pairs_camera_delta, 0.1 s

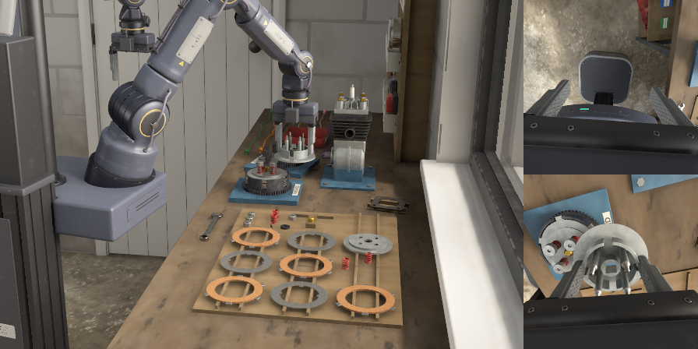R 86 -69 1914, 0 95 31, 96 9 -27, 73. L -348 -266 2013, -1 95 31, 94 11 -31, 110. Base. Camera 668, 0 -95 -31

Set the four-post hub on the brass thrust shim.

R: position x=-30 y=-14 z=+46 rotation rx=+0.0 ry=+1.4 rz=+0.5 grip=-10 | L: position x=+0 y=+0 z=+0 rotation rx=+0.0 ry=+0.0 rz=-0.1 | base forward=+0 left=+0 turn_left=+0.0
